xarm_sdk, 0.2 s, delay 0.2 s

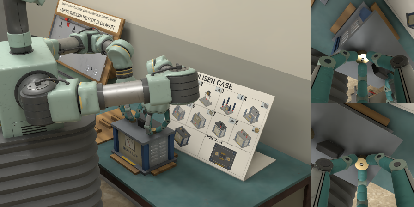R 426 10 141, -6 19 -98, 22 -95 -20, 20, tips 0 -19 146, 14 8 145, -16 10 146. L 388 127 146, 7 -20 -98, 100 5 6, 17, tips 0 17 146, 15 -9 146, -13 -7 144. Base. Camera -61 -1397 909, 30 86 -41, 94 -35 -3
right.set_servo_cartesian([426.4, 9.7, 141.4, -168.3, 0.7, 13.1])
right.set_gripper_position(119)
right.move_thumb(0.0, -18.6, 145.9)
right.move_index(14.3, 8.3, 145.0)
right.move_middle(-16.2, 9.5, 146.1)
left.set_servo_cartesian([388.0, 127.0, 145.6, 176.7, 11.6, 92.4])
left.set_gripper_position(101)
left.move_thumb(0.0, 17.3, 146.1)
left.move_index(14.6, -9.4, 146.2)
left.move_middle(-12.9, -6.8, 144.4)
base.move(0.0, 0.0, 0.0)

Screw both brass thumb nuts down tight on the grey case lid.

right.set_servo_cartesian([424.4, 10.0, 140.7, -175.6, 11.1, -50.2])
right.set_gripper_position(32)
right.move_thumb(0.0, -11.6, 142.7)
right.move_index(5.5, 6.3, 142.1)
right.move_middle(-7.0, -0.3, 141.0)
left.set_servo_cartesian([388.5, 126.9, 143.1, 168.6, 3.2, 34.0])
left.set_gripper_position(2)
left.move_thumb(0.0, 10.1, 143.2)
left.move_index(3.6, -2.2, 140.5)
left.move_middle(-4.9, -3.4, 141.5)
base.move(-0.1, 0.0, 0.0)
